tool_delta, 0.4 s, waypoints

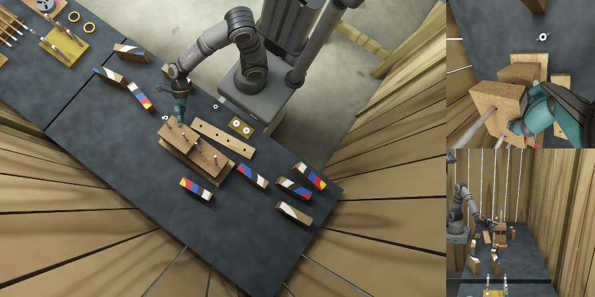R -165 1122 307, 8 -4 -100, -3 100 -4, 28, tips 11 18 104, 17 58 105, 4 59 105. Base. Camera 1296, 0 98 19, 100 0 0

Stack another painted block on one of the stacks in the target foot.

R500502500500500500485t503521495i500487496m500492497 B500500500
